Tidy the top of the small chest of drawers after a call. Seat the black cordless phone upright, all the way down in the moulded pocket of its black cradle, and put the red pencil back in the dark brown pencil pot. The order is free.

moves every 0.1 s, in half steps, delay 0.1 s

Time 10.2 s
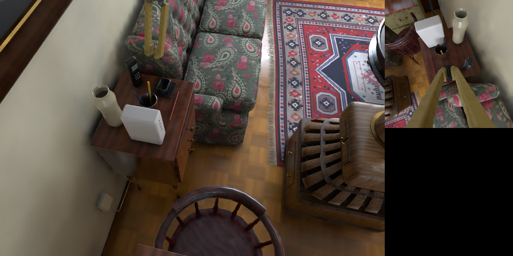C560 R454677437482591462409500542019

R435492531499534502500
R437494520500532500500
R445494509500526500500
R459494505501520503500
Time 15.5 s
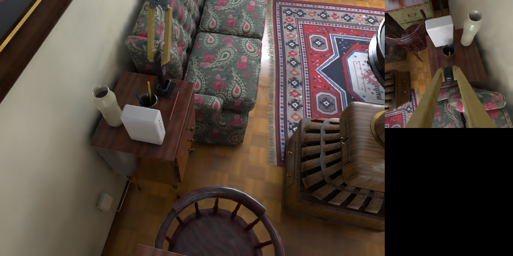C560 R460679429488591460404500529026

R501508503
R501512503
R502512501
R504512502
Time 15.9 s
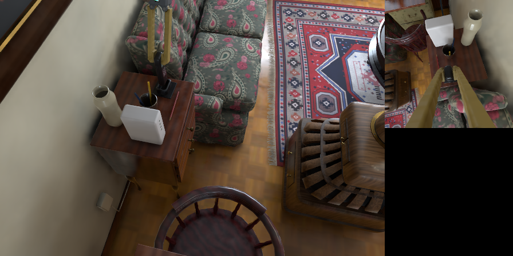C560 R460680430488590459404500529026

R503512504
R501512503
R502512501
R502512501
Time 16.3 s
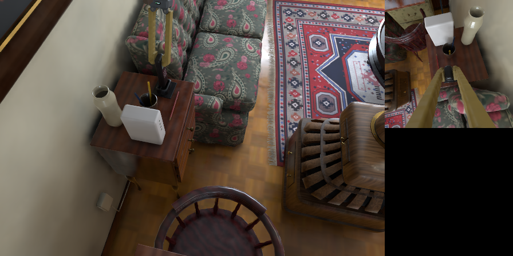C560 R460682430488590459404500529026

R502514501
R499514502
R499512502
R501512503
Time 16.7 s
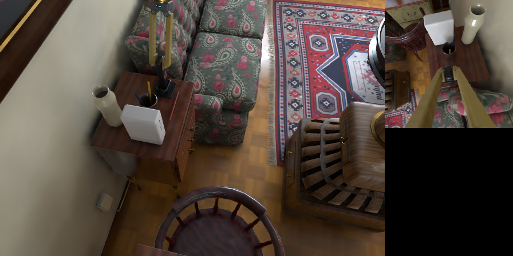C560 R460685430488590459404500529026

R502514501
R501514503
R501512503
R501512503
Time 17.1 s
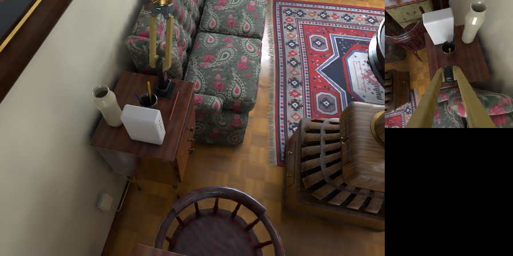C560 R460687430488590459404500529026

R499514502
R499512502
R502512501
R502502501
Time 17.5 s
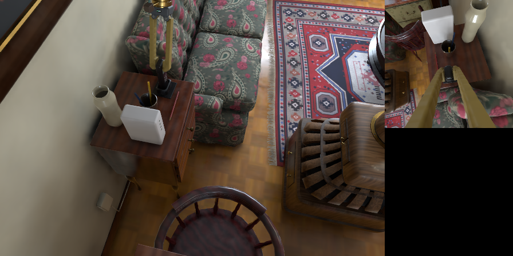C560 R460689430488590459404500529026

hold
hold
hold
hold
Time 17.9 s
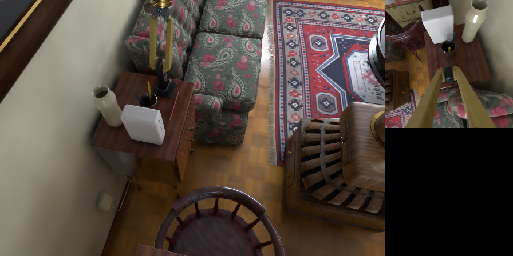C560 R460689429488591459404500529026

hold
R501502503497498501517
hold
R501502503500500500500
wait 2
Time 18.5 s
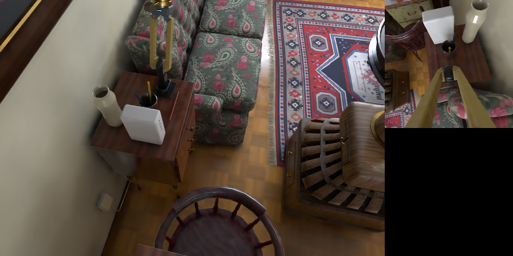C560 R460689430488590458404500528026

hold
hold
hold
R502496505
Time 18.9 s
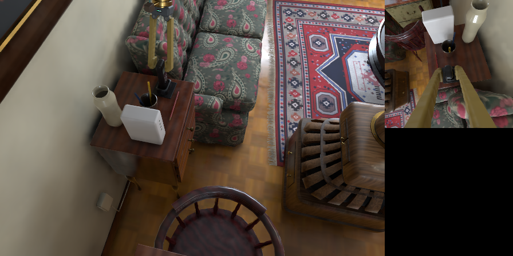C560 R460689430488590459404500528043

R502484508
R507468516
R513456518
R527448517503500499500
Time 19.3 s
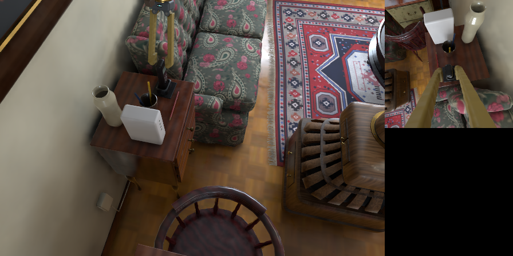C560 R461684432488590459404500528043

R546446512508498498500
R558458502514498496471
R562480486516496495500
R554508473517496494500
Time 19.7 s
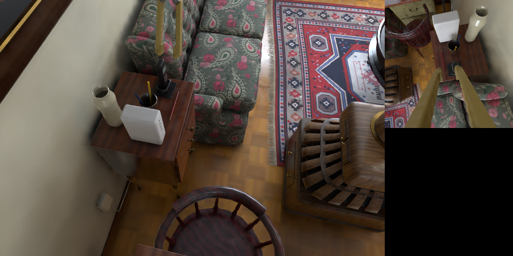C560 R471674433489593465404499528043

R534536464520496493500
R514564458520496493500
R497584451520496493500
R489592449519496494500
